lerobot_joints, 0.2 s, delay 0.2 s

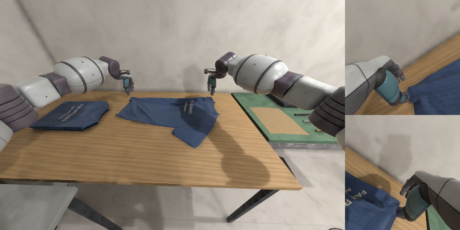R joints 122 34 -83 66 59 -63 37, 1034 -251 104, 4 -7 -100, 100 -2 5, 41, tips 21 27 153, 30 88 154, 6 89 154. L joints 122 38 -85 56 73 -52 21, 1053 356 83, 5 -1 -100, -100 1 -5, 40, tips 21 -28 153, 30 -88 155, 6 -88 154. Torso joints 294. Base. Head 2 38. Camera 261 3 476, 79 3 -62, 4 -100 0
{"right_j1.pos": 121.7, "right_j2.pos": 34.1, "right_j3.pos": -82.6, "right_j4.pos": 65.7, "right_j5.pos": 58.7, "right_j6.pos": -62.6, "right_j7.pos": 36.9, "right_grip.pos": 34, "right_thumb_x.pos": 21.4, "right_thumb_y.pos": 27.3, "right_thumb_z.pos": 153.3, "right_index_x.pos": 30.1, "right_index_y.pos": 88.1, "right_index_z.pos": 154.4, "right_middle_x.pos": 5.5, "right_middle_y.pos": 88.6, "right_middle_z.pos": 154.4, "left_j1.pos": 121.9, "left_j2.pos": 38.2, "left_j3.pos": -85.4, "left_j4.pos": 55.7, "left_j5.pos": 73.2, "left_j6.pos": -52.1, "left_j7.pos": 21.2, "left_grip.pos": 33, "left_thumb_x.pos": 21.4, "left_thumb_y.pos": -27.9, "left_thumb_z.pos": 153.4, "left_index_x.pos": 30.2, "left_index_y.pos": -87.9, "left_index_z.pos": 154.9, "left_middle_x.pos": 5.8, "left_middle_y.pos": -88.3, "left_middle_z.pos": 154.5, "t1.pos": 294.3, "forward.pos": 0.0, "left.pos": 0.0, "turn_left.pos": 0.0, "pan.pos": 2.0, "tilt.pos": 38.0}

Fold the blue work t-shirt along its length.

{"right_j1.pos": 123.2, "right_j2.pos": 40.6, "right_j3.pos": -83.3, "right_j4.pos": 80.0, "right_j5.pos": 57.4, "right_j6.pos": -69.4, "right_j7.pos": 45.4, "right_grip.pos": 34, "right_thumb_x.pos": 21.2, "right_thumb_y.pos": 26.8, "right_thumb_z.pos": 153.3, "right_index_x.pos": 29.3, "right_index_y.pos": 88.8, "right_index_z.pos": 154.7, "right_middle_x.pos": 5.5, "right_middle_y.pos": 88.7, "right_middle_z.pos": 154.4, "left_j1.pos": 124.2, "left_j2.pos": 41.8, "left_j3.pos": -86.1, "left_j4.pos": 60.4, "left_j5.pos": 75.8, "left_j6.pos": -54.5, "left_j7.pos": 19.5, "left_grip.pos": 33, "left_thumb_x.pos": 21.3, "left_thumb_y.pos": -28.0, "left_thumb_z.pos": 153.4, "left_index_x.pos": 30.3, "left_index_y.pos": -87.8, "left_index_z.pos": 154.9, "left_middle_x.pos": 5.8, "left_middle_y.pos": -88.6, "left_middle_z.pos": 154.5, "t1.pos": 293.4, "forward.pos": 0.0, "left.pos": 0.0, "turn_left.pos": 0.0, "pan.pos": 2.0, "tilt.pos": 37.9}
